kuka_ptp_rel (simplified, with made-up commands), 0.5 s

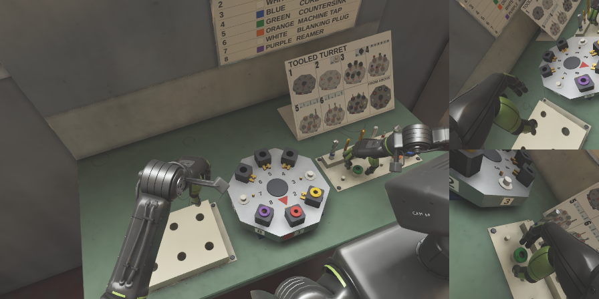R joints 63 73 -79 130 -121 50 -154, 393 -207 45, 0 0 -100, 80 60 0, 44, tips 15 17 124, 24 76 125, 6 76 125, -10 40 66, -22 39 59. L joints 119 85 -89 121 103 -77 8, 380 312 276, 0 0 -100, -86 51 0, 58, tips 15 -10 125, 24 -83 126, 6 -83 125, -10 -40 66, -21 -40 59. Torso joints 466. Base. Camera -42 339 929, 61 -15 -78, -34 -93 -10

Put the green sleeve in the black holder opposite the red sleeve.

R: GRIP(27.1)
R: SET_thumb({thumb_x 0.0, thumb_y 6.3, thumb_z 0.0})
R: SET_index({index_x 0.0, index_y -5.6, index_z 0.0})
R: SET_middle({middle_x 0.0, middle_y -6.0, middle_z 0.0})
L: GRIP(58.1)
